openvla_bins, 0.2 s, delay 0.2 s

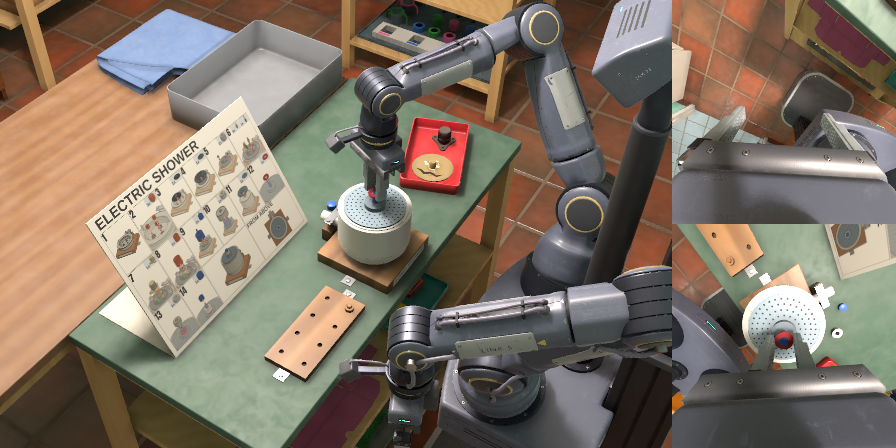R 74 -66 1624, 0 71 71, -54 -60 60, 26. L 106 314 1333, 0 71 71, 14 -70 70, 110. Base. Camera 1277, 0 -71 -71

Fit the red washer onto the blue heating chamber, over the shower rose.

128 131 131 128 128 128 0 128 128 128 128 128 128 255 128 128 128
